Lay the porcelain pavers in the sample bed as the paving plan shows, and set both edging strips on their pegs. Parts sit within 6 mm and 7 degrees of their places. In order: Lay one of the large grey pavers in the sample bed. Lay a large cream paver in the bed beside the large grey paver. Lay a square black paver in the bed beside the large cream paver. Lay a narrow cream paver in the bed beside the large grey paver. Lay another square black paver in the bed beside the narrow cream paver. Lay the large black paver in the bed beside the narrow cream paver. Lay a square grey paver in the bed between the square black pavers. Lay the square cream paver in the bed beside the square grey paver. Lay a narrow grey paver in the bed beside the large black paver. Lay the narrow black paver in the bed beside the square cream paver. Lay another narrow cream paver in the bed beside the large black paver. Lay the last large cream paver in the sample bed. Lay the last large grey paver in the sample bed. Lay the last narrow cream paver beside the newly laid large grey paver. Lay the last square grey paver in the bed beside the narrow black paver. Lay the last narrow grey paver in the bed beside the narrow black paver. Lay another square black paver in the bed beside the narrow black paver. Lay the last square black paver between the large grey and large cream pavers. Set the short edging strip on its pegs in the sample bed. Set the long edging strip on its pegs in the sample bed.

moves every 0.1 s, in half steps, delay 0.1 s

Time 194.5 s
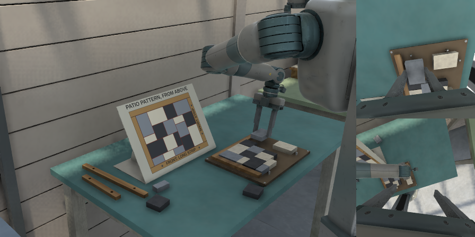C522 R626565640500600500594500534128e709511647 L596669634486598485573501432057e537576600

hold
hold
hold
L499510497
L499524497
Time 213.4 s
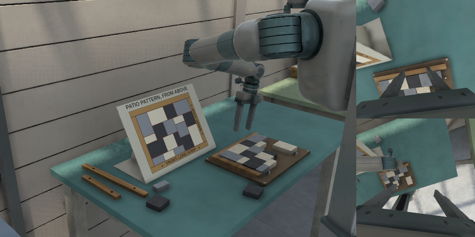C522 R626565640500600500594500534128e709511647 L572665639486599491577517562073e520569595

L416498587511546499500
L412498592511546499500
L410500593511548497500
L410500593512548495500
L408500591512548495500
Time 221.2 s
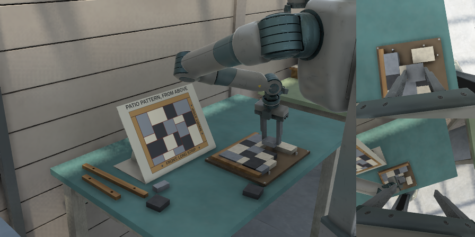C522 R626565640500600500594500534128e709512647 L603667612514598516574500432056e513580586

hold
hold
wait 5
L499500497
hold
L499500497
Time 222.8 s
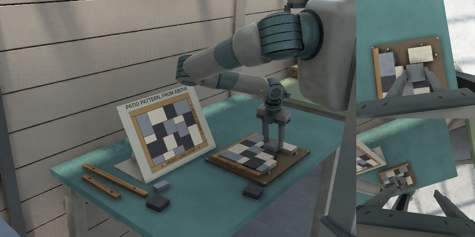C522 R626565640500600500594500534128e709512647 L604671611514598515574500432056e514583585

L497526495e502512494
L499518497e503508497
L499510497e501504498
hold
L499502497
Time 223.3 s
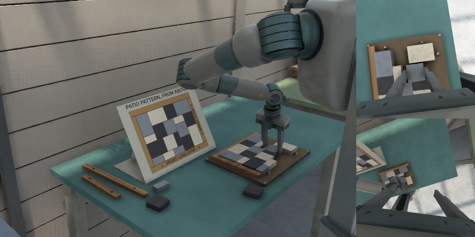C522 R626565640500600500594500534128e709511647 L603676611514598515574500432056e515586584

hold
hold
L499502497500500500510
L499502497500500500505
hold
hold
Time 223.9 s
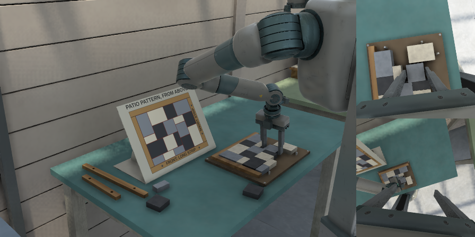C522 R626565640500600500594500534128e709512647 L603676611514598515574500432061e515586584

L501496498499500508500
L501492498499500523500
L501486498497498537500
L503484497496498545500
L497486501496498541500
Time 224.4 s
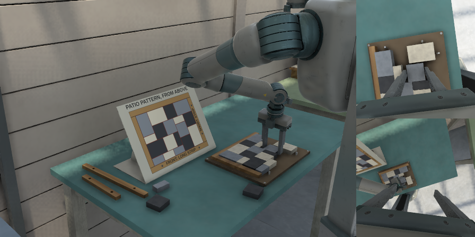C522 R626565640500600500594500534128e709511647 L603676611504599515573507433061e521585588

L489490509
L481494515
L476498516
L480498510
hold
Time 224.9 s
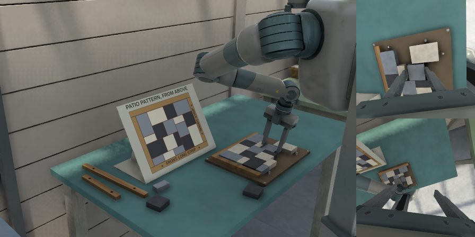C522 R627565640500600500594500534128e709511647 L602674613486598513572519433062e530582595

hold
L500498500
hold
hold
L500478494
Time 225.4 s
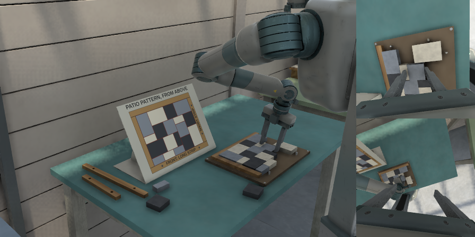C522 R626565640500600500594500534128e709511647 L600674614487598513572518433061e529582595

L499458489e494472511
L483448476
L460456462499502497482
L427472445497502497500
L403484436495502496500
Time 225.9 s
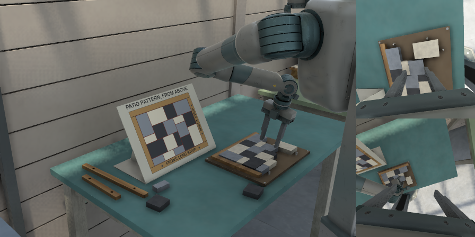C522 R627565640500600500594500534128e709512647 L598667611487598513572518433045e526577595

L388494429495502496500
L385498426495502496500e385476426
L385500426497504497500e387474418
L387498427497504497500e392470411
L387500427497502497500e393470401
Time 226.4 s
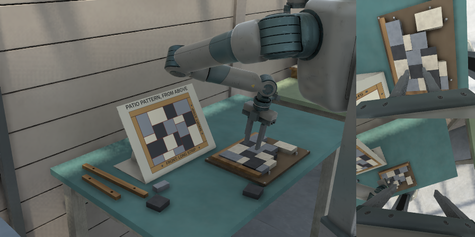C522 R626565640500600500594500534128e709512647 L576665597490599510571514431043e503573581

L386498428495502496500e398466392
L387500427495502496500e402462385
L386498428495502496500e408456379
L387500427495502496500e416454373
L386498428497502497500e426452368
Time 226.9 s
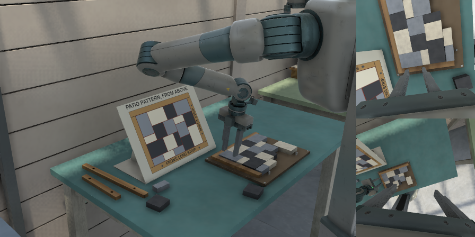C522 R626565640500600500594500534128e709512647 L552666582493599508570510429043e480566558

L389500427497504497500e435456360
L388498429497504497500e444466344
L389498427495504496500e454468339
L387498427e467464345
L386498428496502499500e478464350
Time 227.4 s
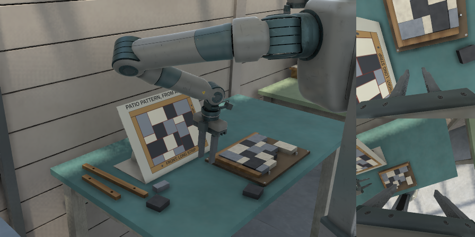C522 R626565640500600500594500534128e709512647 L527666568496600505568506427043e466557526

L388498429496502499500e488468352
L388500429495502496500
L390500430495502496500
L395502433497502497500
L407506441496502499500
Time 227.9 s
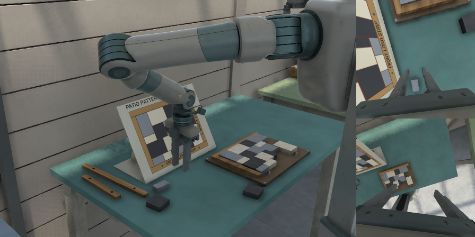C522 R626565640500600500594500534128e709512647 L503666553499600502567502426043e463550495

L428514454498502499500
L453518468
L476516484
hold
hold
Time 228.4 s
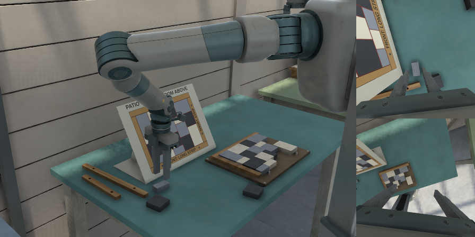C522 R626565640500600500594500534128e709512647 L488669544500600500566500425043e465547482

hold
L503496497
hold
hold
hold
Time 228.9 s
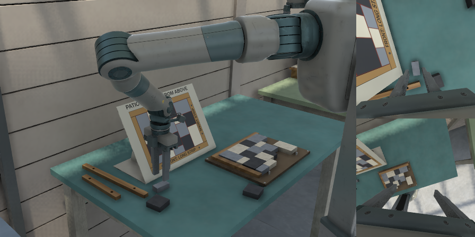C522 R626565640500600500594500534128e709512647 L488669543500600500566500425043e465547482

hold
hold
L504498499
L506498500
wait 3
L503518499
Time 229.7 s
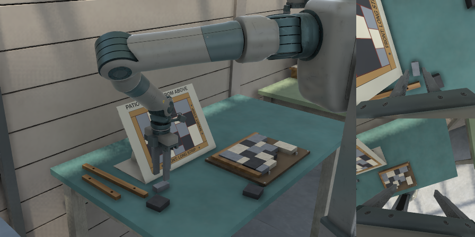C522 R626565640500600500594500534128e709512647 L488669544500600500566500425043e465547482

L503536499500502500500
L503548499
L502544501
L503532499
L503520499
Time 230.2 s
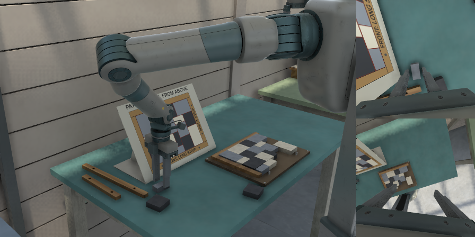C522 R626565640500600500594500534128e709512647 L488677544500600500566500425043e464550487

hold
hold
hold
L503498499500500500460
L503498499500500500460
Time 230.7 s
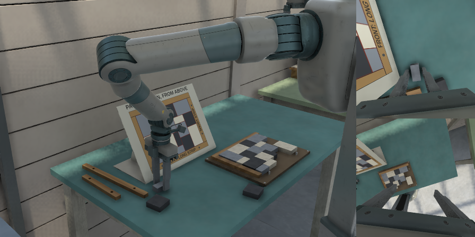C522 R626565639500600500594500534128e709512647 L488679544500600500566500425043e464551489

L503498499500500500464
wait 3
L504472499
L506444502
L523414507500498500500
L546404514
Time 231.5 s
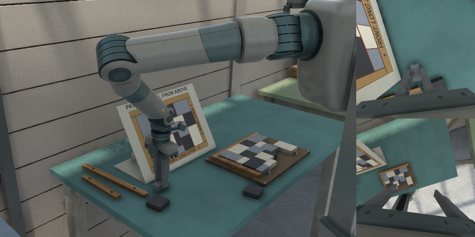C522 R626565640500600500594500534128e709512647 L489676544500600500566500425027e464549486

L579422527500498500500
L608450538500498500500
L625480548500496500500
L633494550
L635500551500496500500e498550640
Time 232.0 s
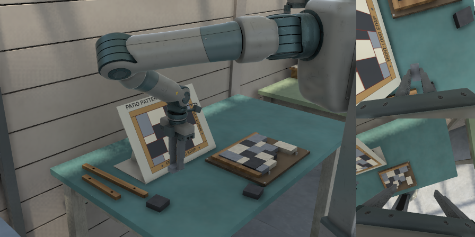C522 R626565639500600500594500534128e709512647 L505662550500600500567500426027e464549490

L636502549e507554649
L637502545501496498500e522560656
L639502546e533566655
L638502548e545570655
L636502549500498500500e559570657
